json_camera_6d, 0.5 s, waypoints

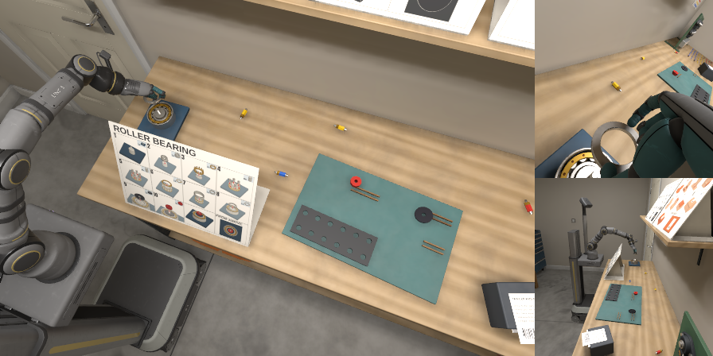R -357 -255 1033, 10 11 99, 98 14 -11, 33, tips 14 8 92, 13 70 92, 5 38 52. Base. Camera 1871, -5 -36 -93
{"arm": {"position": [-0.357, -0.255, 1.033], "rotation": [0.151, -0.984, 0.095, 0.984, 0.140, -0.112], "gripper": 0.033, "thumb": [0.014, 0.008, 0.092], "index": [0.013, 0.070, 0.092], "middle": [0.005, 0.038, 0.052]}, "base": [0.000, 0.000, 0.000]}

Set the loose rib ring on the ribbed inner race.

{"arm": {"position": [-0.358, -0.239, 1.073], "rotation": [0.145, -0.985, 0.095, 0.985, 0.134, -0.109], "gripper": 0.018, "thumb": [0.013, 0.014, 0.091], "index": [0.014, 0.065, 0.091], "middle": [0.005, 0.038, 0.052]}, "base": [0.000, 0.000, 0.000]}
